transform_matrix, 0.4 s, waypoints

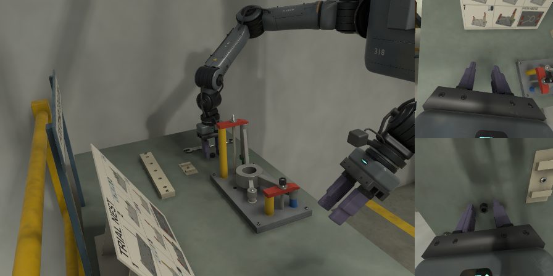R 494 -402 16, 0 0 -100, 100 6 0, 41. L 510 246 179, 65 -17 -74, -25 -97 -1, 37. Camera 919 677 587, -32 -86 -40, -92 38 -6
right matrix: -0.058 0.998 -0.002 0.494 0.998 0.058 0.002 -0.402 0.002 -0.002 -1.000 0.016; gripper: 0.041
left matrix: 0.716 -0.254 0.650 0.510 -0.192 -0.967 -0.167 0.246 0.671 -0.006 -0.742 0.179; gripper: 0.037

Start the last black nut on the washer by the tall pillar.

right matrix: -0.049 0.999 0.000 0.495 0.999 0.049 0.002 -0.403 0.002 0.000 -1.000 0.016; gripper: 0.001
left matrix: 0.716 -0.255 0.650 0.510 -0.192 -0.967 -0.167 0.246 0.671 -0.005 -0.742 0.179
